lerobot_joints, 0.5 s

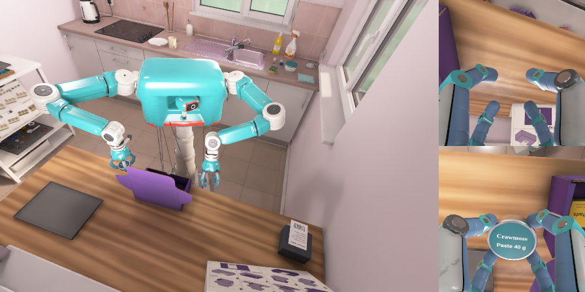R joints 71 78 -80 132 84 -75 48, 332 -295 996, 0 -1 -100, 93 38 -1, 50, tips 0 -31 123, 31 0 123, 0 32 123, -32 0 123. L joints 86 42 -93 114 58 -68 46, 458 105 980, 42 -5 -91, -54 79 -29, 47, tips 0 30 123, 30 0 123, 0 -31 123, -31 0 123. Torso joints 534. Base. Camera 1026 -20 1840, -67 17 -72, 15 98 10
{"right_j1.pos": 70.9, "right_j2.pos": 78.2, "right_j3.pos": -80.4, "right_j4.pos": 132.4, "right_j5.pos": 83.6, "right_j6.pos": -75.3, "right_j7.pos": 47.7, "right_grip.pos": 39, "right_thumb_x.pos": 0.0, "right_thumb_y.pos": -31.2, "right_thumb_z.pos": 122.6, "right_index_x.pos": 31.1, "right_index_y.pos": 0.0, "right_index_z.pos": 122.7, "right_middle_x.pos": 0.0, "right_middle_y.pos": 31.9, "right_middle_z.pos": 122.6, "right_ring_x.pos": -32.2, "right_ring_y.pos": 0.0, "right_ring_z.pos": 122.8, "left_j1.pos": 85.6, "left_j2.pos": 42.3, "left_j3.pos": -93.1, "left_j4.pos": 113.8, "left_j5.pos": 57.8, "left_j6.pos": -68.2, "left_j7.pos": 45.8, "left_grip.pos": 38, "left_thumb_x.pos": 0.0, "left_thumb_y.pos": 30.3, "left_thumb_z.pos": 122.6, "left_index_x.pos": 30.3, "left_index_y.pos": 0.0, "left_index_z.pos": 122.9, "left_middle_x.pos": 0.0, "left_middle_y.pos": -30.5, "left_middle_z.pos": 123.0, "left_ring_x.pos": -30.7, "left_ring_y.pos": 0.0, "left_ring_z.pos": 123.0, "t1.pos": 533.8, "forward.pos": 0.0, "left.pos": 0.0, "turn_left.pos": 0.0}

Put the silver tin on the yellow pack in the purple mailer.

{"right_j1.pos": 76.1, "right_j2.pos": 56.1, "right_j3.pos": -79.7, "right_j4.pos": 120.7, "right_j5.pos": 84.0, "right_j6.pos": -80.5, "right_j7.pos": 58.0, "right_grip.pos": 28, "right_thumb_x.pos": 0.0, "right_thumb_y.pos": -21.7, "right_thumb_z.pos": 119.9, "right_index_x.pos": 18.0, "right_index_y.pos": -1.0, "right_index_z.pos": 119.2, "right_middle_x.pos": -1.0, "right_middle_y.pos": 16.9, "right_middle_z.pos": 118.4, "right_ring_x.pos": -16.2, "right_ring_y.pos": -1.0, "right_ring_z.pos": 117.8, "left_j1.pos": 85.5, "left_j2.pos": 42.3, "left_j3.pos": -93.2, "left_j4.pos": 113.8, "left_j5.pos": 57.7, "left_j6.pos": -68.2, "left_j7.pos": 45.8, "left_grip.pos": 37, "left_thumb_x.pos": 0.0, "left_thumb_y.pos": 29.9, "left_thumb_z.pos": 122.1, "left_index_x.pos": 30.1, "left_index_y.pos": 0.0, "left_index_z.pos": 122.2, "left_middle_x.pos": 0.0, "left_middle_y.pos": -29.9, "left_middle_z.pos": 122.2, "left_ring_x.pos": -30.8, "left_ring_y.pos": 0.0, "left_ring_z.pos": 123.0, "t1.pos": 534.4, "forward.pos": 0.0, "left.pos": 0.0, "turn_left.pos": 0.0}
